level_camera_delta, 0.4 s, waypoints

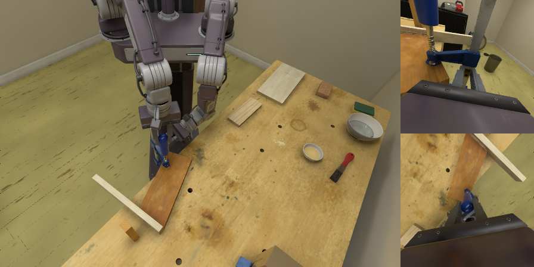R -87 584 411, 0 100 -1, -96 -1 -27, 31. L -135 757 483, -77 34 -54, -58 0 82, 19. Camera 776, 5 80 60, 100 -6 0

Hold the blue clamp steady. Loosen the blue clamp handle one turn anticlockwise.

R464499520501509500490 L464498520501500500481
